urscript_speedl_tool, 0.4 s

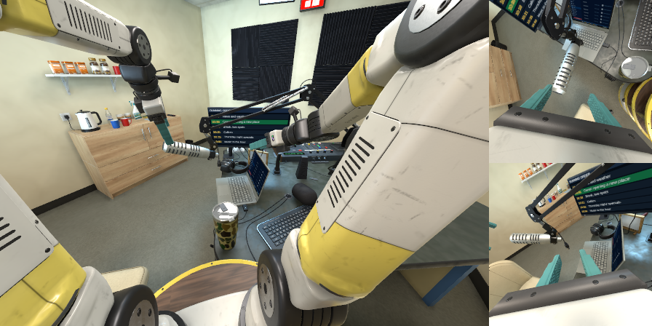R 52 241 603, -62 48 62, 77 19 61, 44. L -274 171 561, -5 89 45, 40 43 -81, 84. Camera 660, 0 46 89, 100 0 0

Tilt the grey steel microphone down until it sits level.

speedl(in_tool([-0.059, -0.011, 0.260, 0.03, 0.21, -0.32]), a=5) # right
rq_move(154) # right
speedl(in_tool([0.058, -0.052, 0.113, 0.10, -0.35, 0.33]), a=5) # left
rq_move(60) # left
